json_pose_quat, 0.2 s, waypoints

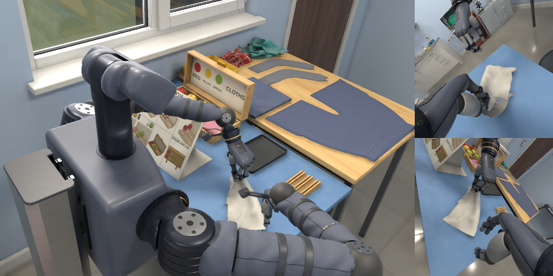R 492 -93 122, 0 0 -100, 73 69 0, 38, tips 15 20 124, 24 73 126, 6 74 125, -10 40 66, -22 39 60. L 561 114 93, 1 0 -100, -4 100 0, 0, tips 14 -38 125, 24 -47 124, 7 -48 125, -10 -43 56, -22 -42 51. Base. Camera -243 -606 1061, 53 60 -60, 78 -63 7
{"right": {"position": [0.492, -0.093, 0.122], "rotation": [0.002, -0.397, -0.918, 0.000], "gripper": 0.038, "thumb": [0.015, 0.020, 0.124], "index": [0.024, 0.073, 0.126], "middle": [0.006, 0.074, 0.125], "ring": [-0.010, 0.040, 0.066], "little": [-0.022, 0.039, 0.060]}, "left": {"position": [0.561, 0.114, 0.093], "rotation": [0.003, -0.020, 1.000, 0.001], "gripper": 0.000, "thumb": [0.014, -0.038, 0.125], "index": [0.024, -0.047, 0.124], "middle": [0.007, -0.048, 0.125], "ring": [-0.010, -0.043, 0.056], "little": [-0.022, -0.042, 0.051]}, "base": [0.000, 0.000, 0.000]}

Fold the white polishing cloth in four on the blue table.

{"right": {"position": [0.486, -0.060, 0.103], "rotation": [0.002, -0.393, -0.920, 0.000], "middle": [0.006, 0.074, 0.126], "ring": [-0.010, 0.040, 0.067], "little": [-0.021, 0.039, 0.060]}, "left": {"position": [0.561, 0.115, 0.093], "thumb": [0.020, -0.076, 0.106], "index": [0.017, -0.030, 0.117], "middle": [0.003, -0.030, 0.114], "ring": [-0.010, -0.044, 0.055], "little": [-0.021, -0.041, 0.052]}}
